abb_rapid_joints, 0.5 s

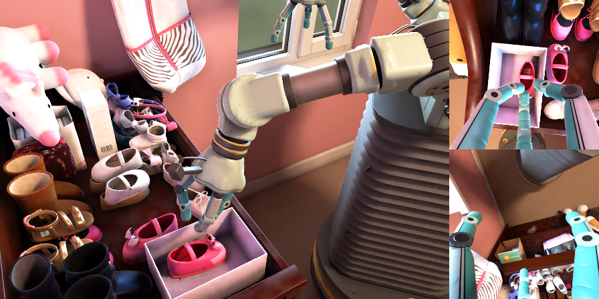R joints 124 4 -89 74 -103 127 119, 451 40 261, 0 0 -100, 0 100 0, 142, tips 0 -82 147, 71 41 147, -71 41 147. L joints -37 138 1 67 -69 62 -33, 547 624 135, 24 31 -92, 96 -19 19, 13, tips 0 26 147, 8 -4 147, -7 -4 147. Torso joints 250. Camera 391 1029 661, 21 -74 -64, -96 -28 1
T_ROB_R: MoveAbsJ [123.6,4.1,-89.1,74.1,-103.3,126.9,118.5], vmax, fine, tool0;
T_ROB_R: g_MoveTo 142.1;
T_ROB_R: Set_thumb [0.0,-81.8,146.7];
T_ROB_R: Set_index [70.7,40.8,146.7];
T_ROB_R: Set_middle [-70.7,40.8,146.7];
T_ROB_L: MoveAbsJ [-37.2,137.8,0.9,67.5,-68.9,62.2,-33.2], vmax, fine, tool0;
T_ROB_L: g_MoveTo 12.6;
T_ROB_L: Set_thumb [0.0,26.3,146.6];
T_ROB_L: Set_index [7.6,-3.7,147.1];
T_ROB_L: Set_middle [-7.2,-4.0,147.2];
Set_torso [250.1];

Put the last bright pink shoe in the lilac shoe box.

T_ROB_R: MoveAbsJ [123.6,4.1,-89.1,74.2,-103.3,126.9,118.6], vmax, fine, tool0;
T_ROB_L: MoveAbsJ [-47.7,141.6,9.6,54.4,-69.9,74.9,-15.7], vmax, fine, tool0;
T_ROB_L: g_MoveTo 12.2;
T_ROB_L: Set_index [6.9,-3.7,146.8];
T_ROB_L: Set_middle [-6.5,-4.1,146.9];
